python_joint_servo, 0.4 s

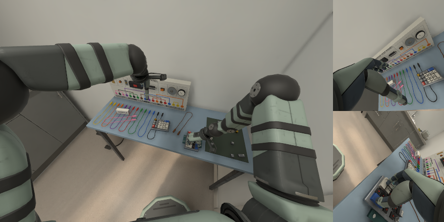R joints 122 18 -8 114 -28 -3 -83, 421 -211 45, -3 -10 -99, 42 90 -11, 26, tips 13 11 105, 13 62 104, 5 37 62, -8 34 55. L joints 147 -1 43 84 44 -24 -3, 569 27 361, 0 0 -100, -100 0 0, 81, tips 13 10 103, 18 -89 104, 3 -89 105, -11 -90 102. Torso joints 771. Base. Camera 130 -10 685, 68 -9 -73, -13 -99 0
right.servo_j([2.135, 0.317, -0.145, 1.982, -0.496, -0.052, -1.442])
right.gripper.move(0.026)
right.move_thumb(0.013, 0.011, 0.105)
right.move_index(0.013, 0.062, 0.104)
right.move_middle(0.005, 0.037, 0.062)
right.move_ring(-0.008, 0.034, 0.055)
left.servo_j([2.566, -0.021, 0.748, 1.471, 0.769, -0.421, -0.052])
left.gripper.move(0.081)
left.move_thumb(0.013, 0.010, 0.103)
left.move_index(0.018, -0.089, 0.104)
left.move_middle(0.003, -0.089, 0.105)
left.move_ring(-0.011, -0.090, 0.102)
torso.move(0.771)
base.move(0.000, 0.000, 0.000)

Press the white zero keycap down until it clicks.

right.servo_j([2.119, 0.306, -0.143, 1.971, -0.477, -0.053, -1.432])
right.gripper.move(0.025)
right.move_thumb(0.013, 0.015, 0.105)
right.move_index(0.012, 0.063, 0.106)
right.move_middle(0.005, 0.036, 0.062)
left.servo_j([2.560, -0.027, 0.745, 1.455, 0.769, -0.430, -0.058])
torso.move(0.770)
